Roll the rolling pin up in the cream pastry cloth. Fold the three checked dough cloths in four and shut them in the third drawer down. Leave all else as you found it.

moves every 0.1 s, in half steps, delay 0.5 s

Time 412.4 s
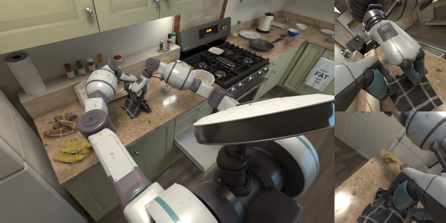C545 R459688467495600507420500440000t525549652i530571653m511564656e581661444 L446689483500600500420500440000t523455653i532435655m504441654e435634361

R502460499 L500460500
R503464501 L498462501499500503500
R500472500500500500500 L497472499
R500480500 L497478499
L497488499
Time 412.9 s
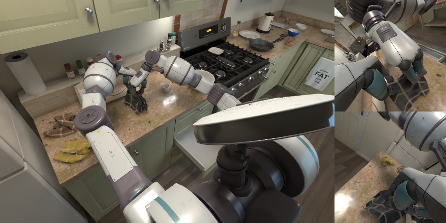C545 R459676467495600507420500440000t525549652i530571653m511564656e579656445 L446677483500600500420500440000t523455653i532435655m504441654e434628360

hold
R503500501
hold
hold
R500500500
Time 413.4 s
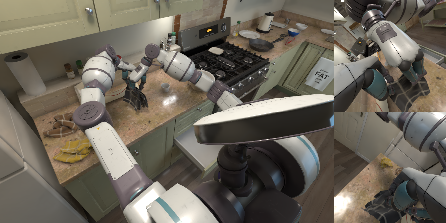C545 R459669467495600507420500440000t525549652i530571653m511564656e578653446 L446670483499600500420499440000t523455653i532435655m504441654e435624361

hold
hold
hold
hold
hold
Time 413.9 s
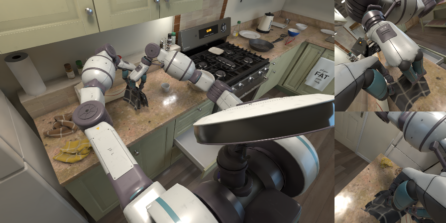C545 R459668467495600507420500440000t525549652i530571653m511564656e578653446 L446669483499600500420499440000t523455653i532435655m504441654e435624361

hold
hold
hold
hold
hold
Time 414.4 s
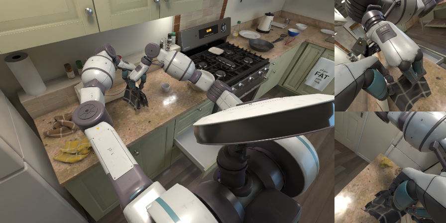C545 R459668467495600507420500440000t525549652i530571653m511564656e578652446 L446669483499600500420499440000t523455653i532435655m504441654e435624361

hold
hold
hold
hold
hold
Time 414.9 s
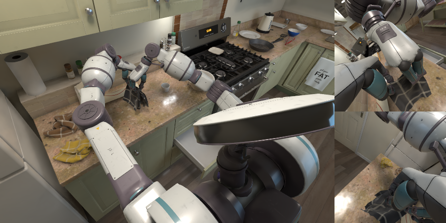C545 R459668467495600507420500440000t525549652i530571653m511564656e578652446 L446669483499600500420499440000t523455653i532435655m504441654e435624361

hold
hold
R503500498 L500500500
R509500492 L506500494
R518500483e525500504 L514500485
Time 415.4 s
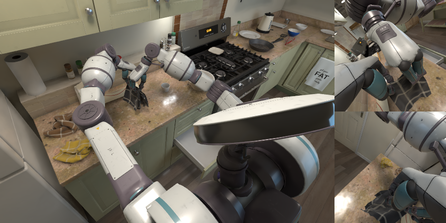C545 R459668467495600507420500440000t525549652i530571653m511564656e578652446 L446669483499600500420499440000t523455653i532435655m504441654e435624361

R528500473 L525498475
R538500465 L536498466
R546500460 L544496459e457502456
R551500455 L548498455e457500457
R552500454 L548498455501502497500e461500460
